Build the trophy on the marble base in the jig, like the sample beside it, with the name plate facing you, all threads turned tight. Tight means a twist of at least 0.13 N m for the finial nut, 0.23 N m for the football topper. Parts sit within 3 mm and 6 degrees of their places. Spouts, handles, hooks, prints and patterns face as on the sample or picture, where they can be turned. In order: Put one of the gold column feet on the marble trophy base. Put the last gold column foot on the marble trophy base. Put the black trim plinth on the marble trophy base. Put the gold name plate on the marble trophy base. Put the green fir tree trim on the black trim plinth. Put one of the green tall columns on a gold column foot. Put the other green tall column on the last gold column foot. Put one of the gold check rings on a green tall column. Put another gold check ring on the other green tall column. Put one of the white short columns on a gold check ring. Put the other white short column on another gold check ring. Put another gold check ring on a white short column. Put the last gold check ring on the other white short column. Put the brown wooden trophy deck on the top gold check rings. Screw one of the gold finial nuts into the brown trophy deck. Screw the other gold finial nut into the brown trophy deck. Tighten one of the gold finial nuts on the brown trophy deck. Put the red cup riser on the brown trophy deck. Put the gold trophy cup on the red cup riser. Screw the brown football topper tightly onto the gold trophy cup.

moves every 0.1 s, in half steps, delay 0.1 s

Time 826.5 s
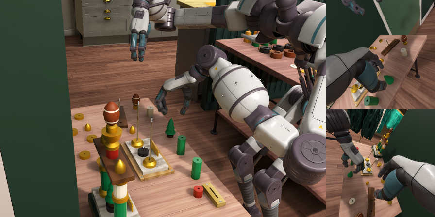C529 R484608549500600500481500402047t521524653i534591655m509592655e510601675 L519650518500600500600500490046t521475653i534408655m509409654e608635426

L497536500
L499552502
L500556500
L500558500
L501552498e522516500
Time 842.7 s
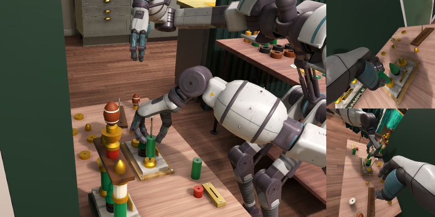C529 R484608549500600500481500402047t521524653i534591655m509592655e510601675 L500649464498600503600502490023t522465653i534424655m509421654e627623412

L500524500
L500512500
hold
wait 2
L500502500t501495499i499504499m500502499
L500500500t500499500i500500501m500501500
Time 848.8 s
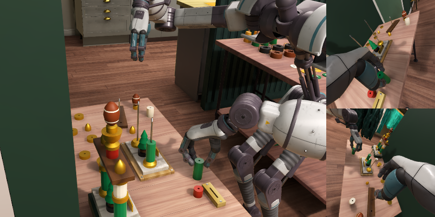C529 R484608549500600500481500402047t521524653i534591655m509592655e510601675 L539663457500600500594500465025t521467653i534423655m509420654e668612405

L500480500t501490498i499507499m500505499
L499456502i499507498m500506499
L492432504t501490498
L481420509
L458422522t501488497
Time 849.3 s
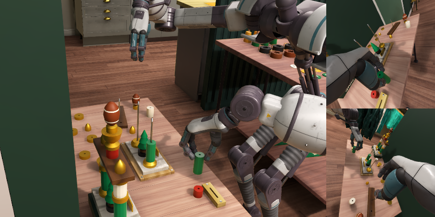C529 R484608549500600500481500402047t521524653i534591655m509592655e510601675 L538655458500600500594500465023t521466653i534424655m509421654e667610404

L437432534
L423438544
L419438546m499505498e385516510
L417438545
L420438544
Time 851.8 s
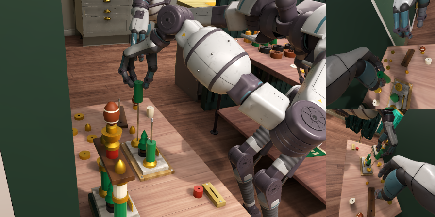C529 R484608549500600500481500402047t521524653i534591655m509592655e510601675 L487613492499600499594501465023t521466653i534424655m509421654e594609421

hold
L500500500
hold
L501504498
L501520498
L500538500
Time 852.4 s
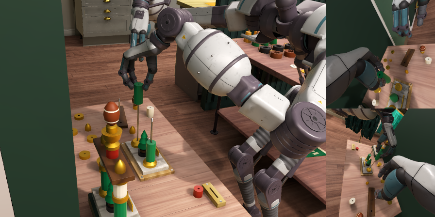C529 R484608549500600500481500402047t521524653i534591655m509592655e510601675 L487614492499600499594501465023t521466653i534424655m509421654e594610421

L500556500
L500562500
L500566500
L502566501
L500568500e520526499
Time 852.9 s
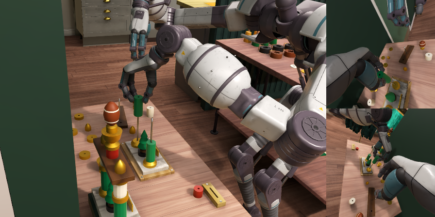C529 R484608549500600500481500402047t521524653i534591655m509592655e510601675 L487627492499600499594501465023t521466653i534424655m509421654e598617422

L502568501
L501566498
L503566500
L500558500
L500548500
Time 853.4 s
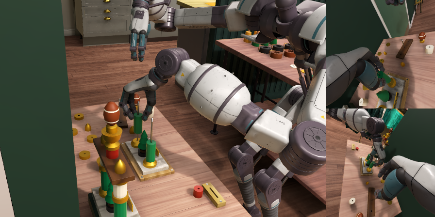C529 R484608549500600500481500402047t521524653i534591655m509592655e510601675 L487645492499600499594501465023t521465653i534423655m509421654e603625422

L500532500
L500522500
L500510500
hold
hold
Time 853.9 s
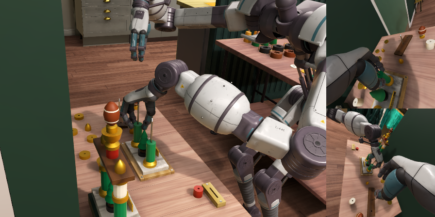C529 R484608549500600500481500402047t521524653i534591655m509592655e510601675 L487652492499600499594501465023t521465653i534423654m509421654e605628423

R490514490500504500500t500499500i500502500m500501500 Lt501491499i499505499m500504499
R479530478500510500500t500497500i500504500m500503500 Lt500497500i500502500m500501500
R466550461500516500500 L500500500t500501500i500499500m500499500
R457562453500522500500
R452570447500524500500 Li500499500m500499500
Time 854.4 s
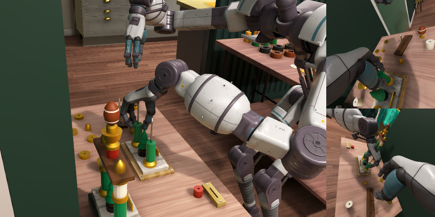C529 R479615544500600500473500404053t521522653i534595655m509595655e509604672 L487652492499600499594501465025t521467653i534422655m509420655e605628423

R449572444500526500500e487528456 L500494500t500501500i500499500m500499500
R447576443499526502500 L501476498t500503500i500497500m500497500
R447576443500526503500 L500454500500502500500t500507500i500491500m500492500
R450576443500526503500 L498430499500504500500t501505500m500494500
R450574443499526502500 L498412499t501502500e477456491
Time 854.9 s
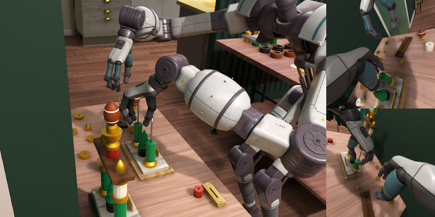C529 R466634530501600501452501412053t521522653i534595655m509595655e506612660 L487646492499600499593501464036t521472653i534416655m509414654e604626423

R447574443498526503500 L503402495500504500500e478450490
R447576443498526503500 L510404490501504498500t500499500e484450489
R448576442500526503500 L517416475501504498500
R450576443500526503500 L528432461501504498500
R452570447500524503500 L542450444500506500500
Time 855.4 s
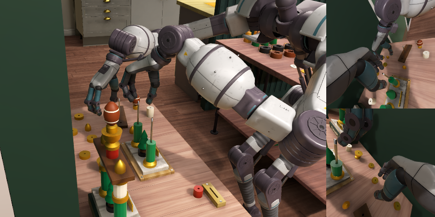C529 R453654515501600500434501425053t521522653i534595655m509595655e504621644 L490623489499600499592500461039t521472653i534412655m509412655e600615420

R456564452499522502500 L553464432
R466548461499518502500 L561476423501504498500
R477536474500512503500e500510468 L566482419501504498500
R488516486499506504500 L567484415501506498500
L568482413
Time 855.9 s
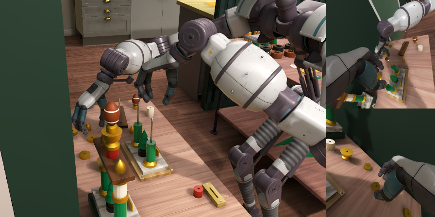C529 R444667506501600501423501436053t521522653i534595655m509595655e504627630 L504616470499600499590501457039t521472653i534412655m509412655e616610411

R500500500 L567484415501504498500e591476468
L567484415501504498500
L567484415501504498500
L567484415501504498500
L565484414500504497500
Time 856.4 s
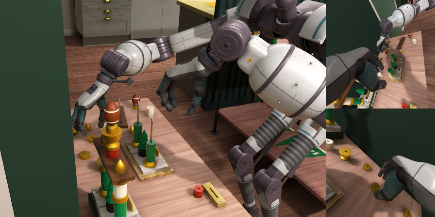C529 R444667506500600500423500436053t521522653i534595655m509595655e504628630 L522611449499600500588501453039t521472653i534412655m509412655e639605403

L565484414500504497500
L563486420500504497500
L558488428500504500500e569466495
L545490443500504500500
L530492460
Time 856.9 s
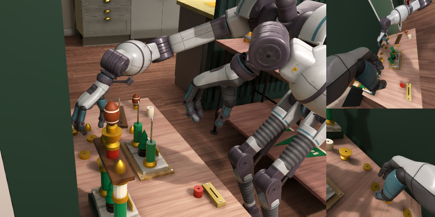C529 R444667505500600500423500436053t521522653i534595655m509595655e504628630 L538608428499600500586501450039t521472653i534412655m509412655e660598401

L515496479
hold
hold
hold
hold
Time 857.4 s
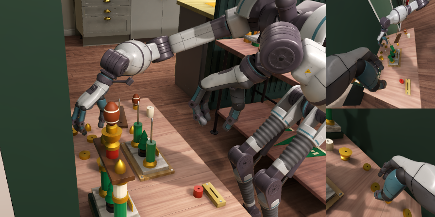C529 R444667506500600500423500436053t521522653i534595655m509595655e504628630 L541607425500600500586500449039t521472653i534412655m509412655e665596401

R500516503499500502500
R499534504498500503500
R499548504
R499544502
R500538500497500500500
R500526500
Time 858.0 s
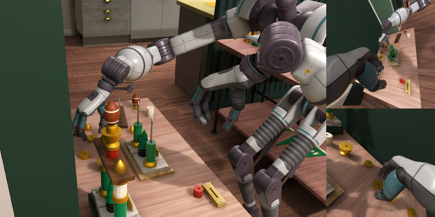C529 R444675506498600499423498436053t521522653i534595655m509595655e506632631 L541607425500600500586500449039t521472653i534412655m509412655e665596401

R500516503
Rt500499500
R500510500
Rt500498500
hold
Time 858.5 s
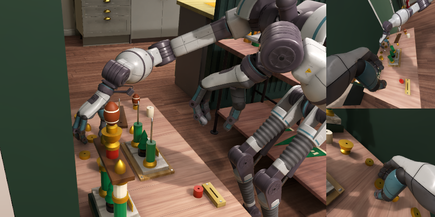C529 R444677506498600498423498436053t521522653i534595655m509595655e507633631 L541607425500600500586500449039t521472653i534412655m509412655e665596401

R500506500
R502502501t501498501
hold
R503502500
R503502500
Rt500497500
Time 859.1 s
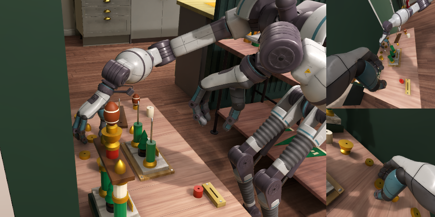C529 R444677506498600498423497436053t521521654i534595655m509595655e507633631 L541607425500600500586500449039t521472653i534412655m509412655e665596401

hold
hold
Rt500504500i500496500m500496500
Rt500505500i500495500m500494500
Ri500495500
Rt500505500i500495500m500494500
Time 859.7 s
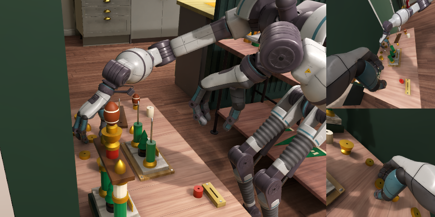C529 R444677506498600498423497436048t521523654i534591655m509591655e507633631 L541607425500600500586500449039t521472653i534412655m509412655e665596401

Rt500505500i500495500m500494500
Rt500506500i500495500m500494500
Rt500506500i500495500m500494500
Rt500506500i500495500m500494500
Rt500507500i500495500m500494500
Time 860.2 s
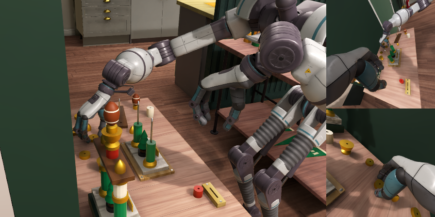C529 R444677506498600498423497436035t521527654i534584655m509582655e507633631 L541607425500600500586500449039t521472653i534412655m509412655e665596401

Rt500502499i500495500m500499499
Rt500505499i500499500m500498499
Rt500510498i500498499m500495498
Rt501516497i499496498m500493498
Rt501519496i499493498m499492497
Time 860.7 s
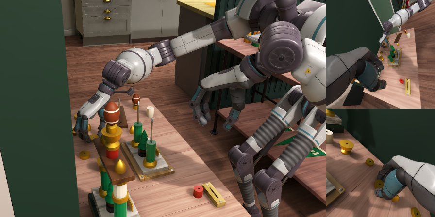C529 R444677506498600498423497436032t521528654i534581655m509580655e507633631 L541607425500600500586500449039t521472653i534412655m509412655e665596401

R500492500500498500500e495488504
R500472500502494501500t501517496
R510450497502486501500m500491497
R526438491500480500500
R543430484500474500500
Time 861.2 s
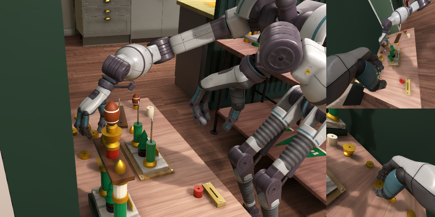C529 R445671506498600499427498431030t521530653i534581655m509580655e505630632 L541607425500600500586500449039t521472653i534412655m509412655e665596401

R557426479500468500500
R562422475500464500500
R563420473498464499500e483464496
R564420474500466497500e482462490
R564418474501466498500e484464484
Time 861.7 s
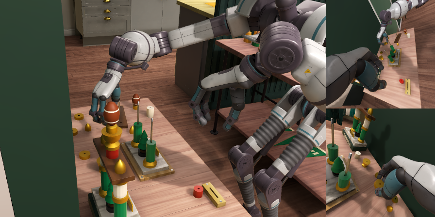C529 R460651500498600497450497414030t521530653i534581655m509580655e502623632 L541607425500600500586500449039t521472653i534412655m509412655e665596401

R566420473501464498500e483466479
R566420473500464497500
R562424475500466497500
R556426476501470498500
R548440480501474498500
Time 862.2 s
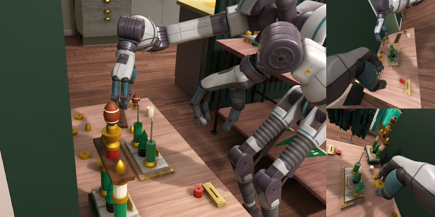C529 R476631493499600497477497403030t521530653i534581655m509580655e498614627 L541607425500600500586500449039t521472653i534412655m509412655e665596401

R536454484500480500500
R520474492498488499500
R510488497
hold
R500500500501500498500
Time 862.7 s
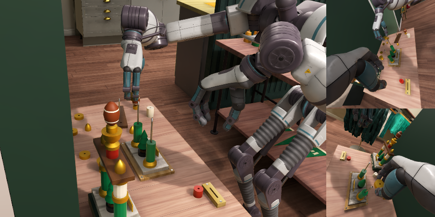C529 R483623491499600497490497401030t521530653i534581655m509580655e497611623 L541607425500600500586500449039t521472653i534412655m509412655e665596401

hold
hold
hold
hold
R511506505
R523512509
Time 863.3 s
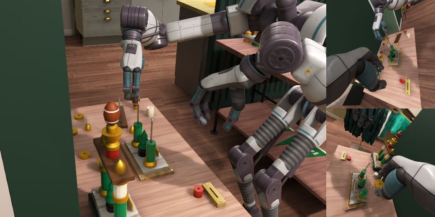C529 R483623491500600497490497401030t521530653i534581655m509580655e497610622 L541607425500600500586500449039t521472653i534412655m509412655e665596401

R523516509
R513514506t502516497
R505516503
R502516501
R500512500
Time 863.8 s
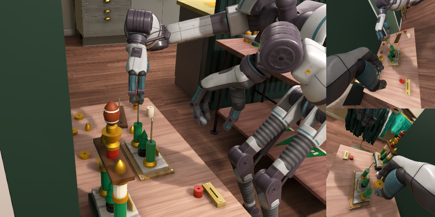C529 R487627492500600497490497401031t522530654i534581655m509580655e498613625 L541607425500600500586500449039t521472653i534412655m509412655e665596401

hold
hold
hold
R500516500
R500534500e506510509
R500552500
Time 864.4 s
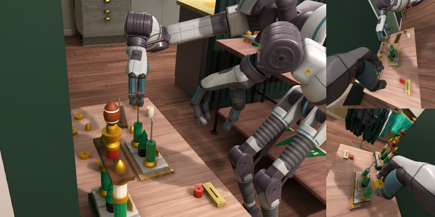C529 R487630492500600497490497401031t522530654i534581655m509580655e498614625 L541607425500600500586500449039t521472653i534412655m509412655e665596401

R500556500
R500562500
R498556499
R500548500
R500536500
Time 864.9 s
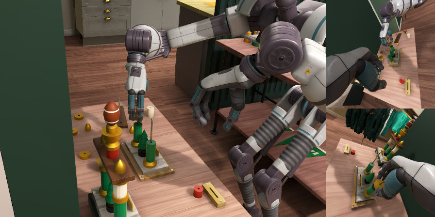C529 R487644492500600497490498401031t522530654i534581655m509580655e501620628 L541607425500600500586500449039t521472653i534412655m509412655e665595401

R500528500
R500520500
R500512500
hold
hold
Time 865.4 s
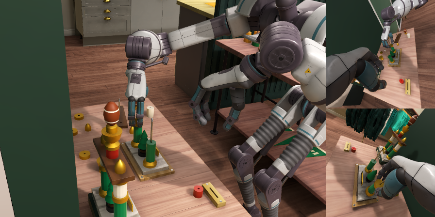C529 R487649492500600497490497401030t522530654i534581655m509580655e502624629 L541607425500600500586500449039t521472653i534412655m509412655e665595401

hold
R500502500t500508498i499496499m500496498
Rt499500500i500499500m500499500
Rt500499500i500501500m500501500
hold
R500500500t501500500i500502500m500501500
Rt500499500m500501500
